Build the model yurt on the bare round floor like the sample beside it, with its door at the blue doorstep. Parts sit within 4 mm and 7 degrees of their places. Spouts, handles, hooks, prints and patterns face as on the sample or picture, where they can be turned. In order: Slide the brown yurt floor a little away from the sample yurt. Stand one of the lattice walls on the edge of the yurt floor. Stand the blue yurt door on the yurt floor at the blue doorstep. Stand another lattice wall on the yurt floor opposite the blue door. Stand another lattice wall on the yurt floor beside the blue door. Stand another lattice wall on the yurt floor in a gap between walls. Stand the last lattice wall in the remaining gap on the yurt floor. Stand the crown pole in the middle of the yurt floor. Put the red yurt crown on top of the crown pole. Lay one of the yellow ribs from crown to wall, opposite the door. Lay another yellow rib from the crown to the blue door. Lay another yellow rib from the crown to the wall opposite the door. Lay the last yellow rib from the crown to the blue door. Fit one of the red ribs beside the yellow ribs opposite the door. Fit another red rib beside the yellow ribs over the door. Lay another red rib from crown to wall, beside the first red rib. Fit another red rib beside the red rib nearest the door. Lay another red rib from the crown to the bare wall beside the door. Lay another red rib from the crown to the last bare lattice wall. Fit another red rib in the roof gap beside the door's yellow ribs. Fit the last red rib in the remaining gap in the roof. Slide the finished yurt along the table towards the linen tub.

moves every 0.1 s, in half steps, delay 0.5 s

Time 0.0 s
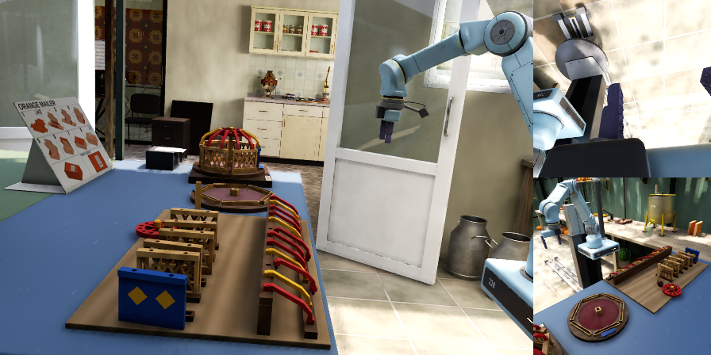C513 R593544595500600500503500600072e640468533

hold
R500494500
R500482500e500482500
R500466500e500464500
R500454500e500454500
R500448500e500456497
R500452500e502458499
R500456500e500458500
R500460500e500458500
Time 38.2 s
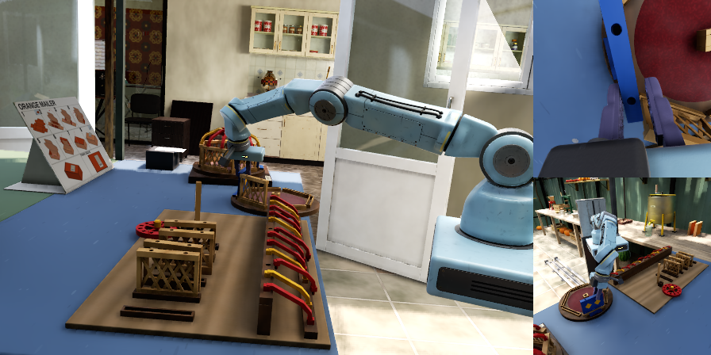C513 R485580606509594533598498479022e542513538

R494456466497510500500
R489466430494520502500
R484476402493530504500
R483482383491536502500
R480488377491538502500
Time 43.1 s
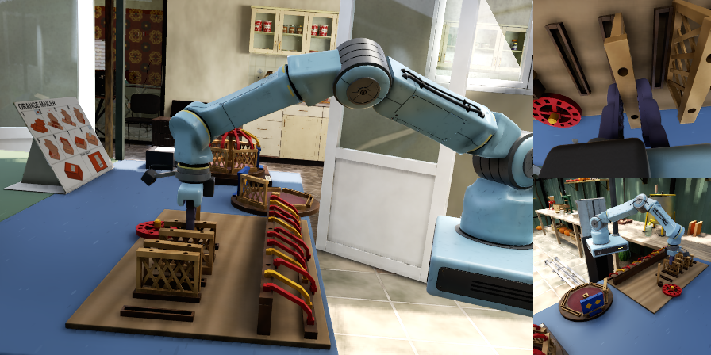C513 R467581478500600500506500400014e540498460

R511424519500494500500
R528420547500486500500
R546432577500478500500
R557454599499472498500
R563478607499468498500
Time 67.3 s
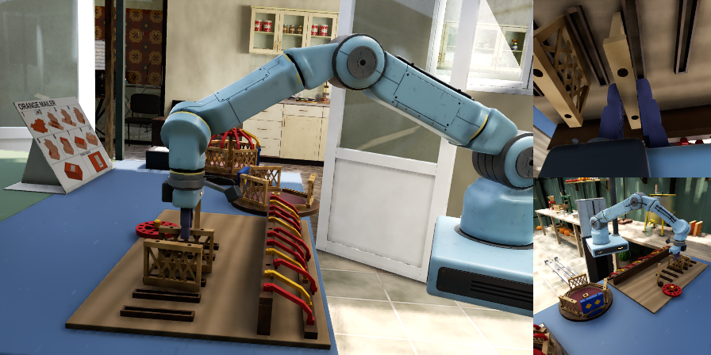C513 R467579460502600500502500600014e539492473

R553480616500490500500
R553484616500490500500
R554484617500490500500
R554484614500490500500
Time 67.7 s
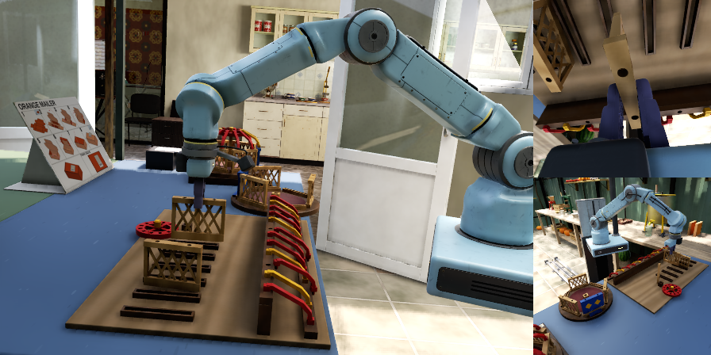C513 R473566472501600500499500600014e544480479

R553484613500490500500
R554484614500492500500
R554484617500492500500
R553484613500490500500
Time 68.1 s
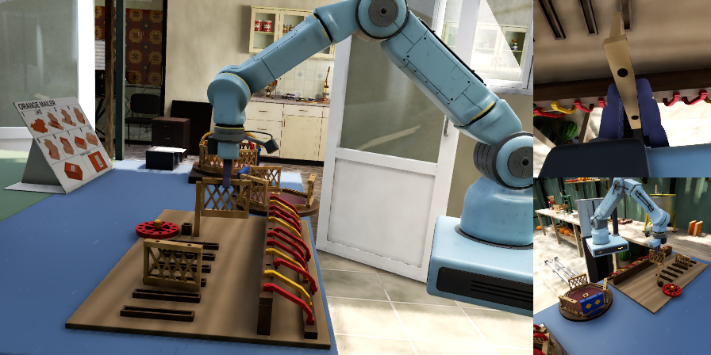C513 R484562497501600500492500600014e552468493

R553484613502490499500
R553484613502490499500
R552484614500490500500
R554486617500492500500
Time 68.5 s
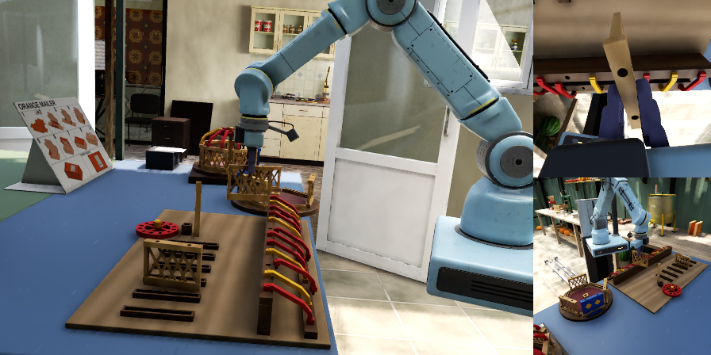C513 R496558522500600499485501599014e561460507

R554492614500492500500
R549514606500490500500
R544540597500492500500
R531564569500494500500
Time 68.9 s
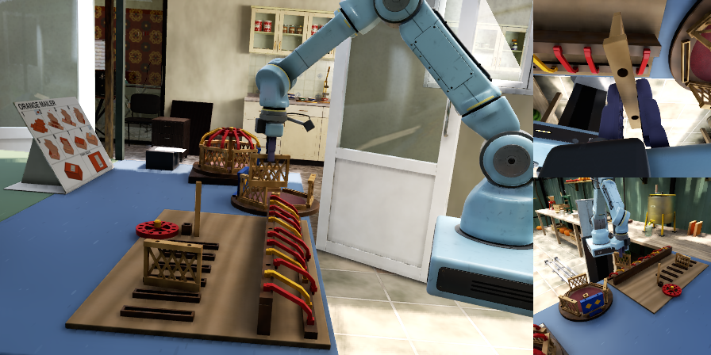C513 R509554550501600500476501597014e571457522

R520574541
R509570519
R502556509
R500532500
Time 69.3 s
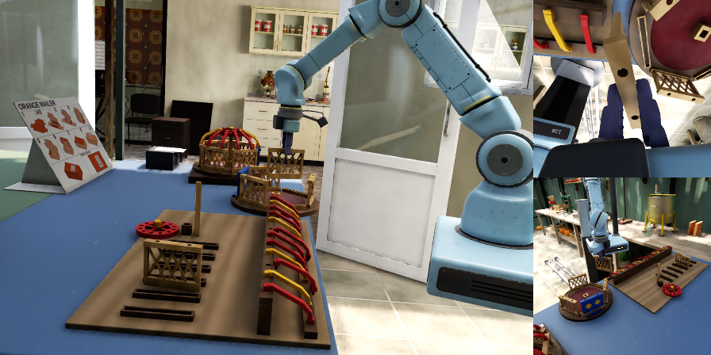C513 R519556571501600499470501595014e575458532

R499514498
hold
R500502500
hold
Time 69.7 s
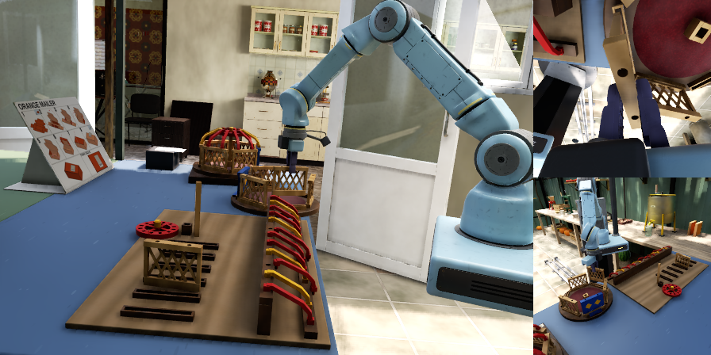C513 R523572579501600499468501595014e572467543

hold
hold
R502504499
R502508496503500500500
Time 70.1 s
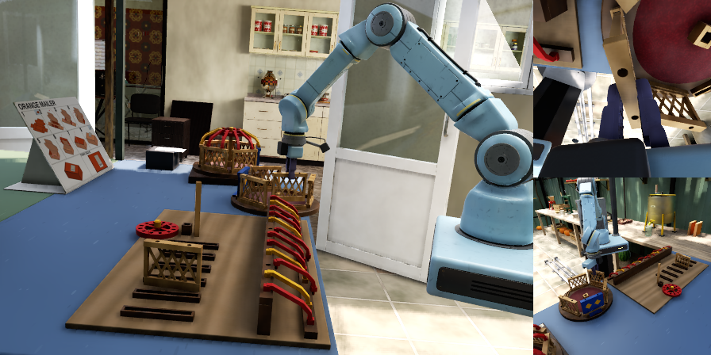C513 R523574579501600499468501595014e572468543

R502512496
R500510497
R501512502501500502500
R501512502
R500510500
R500510500
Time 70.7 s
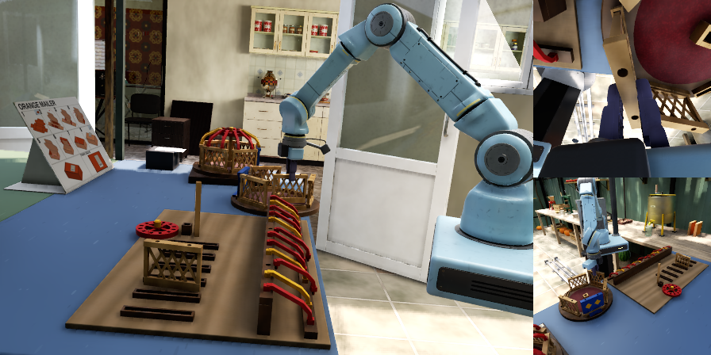C513 R523575578501600500469500595014e572468543

R499512498
R499512498
hold
hold
